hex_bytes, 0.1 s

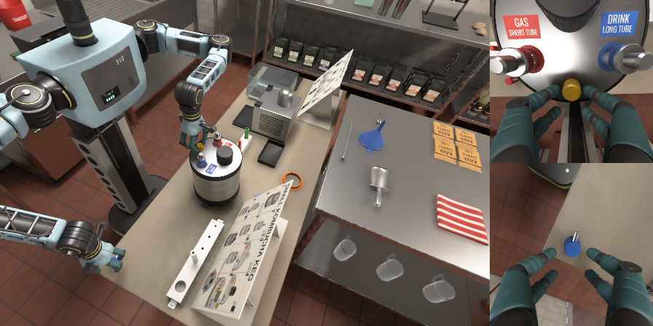R -380 843 242, 0 100 1, 100 0 6, 42, tips 19 -29 131, 19 29 131, -19 29 131, -19 -29 131. L -137 677 628, 0 100 1, -45 0 -89, 31, tips 18 24 130, 19 -24 131, -19 -24 131, -19 23 131. Base. Camera 1682, 5 78 63, 100 -7 0

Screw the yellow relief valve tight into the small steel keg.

800800800800800800A00800800800800800800800800800800800800800800800800800800B94800800800800800800800800800800800800800800800
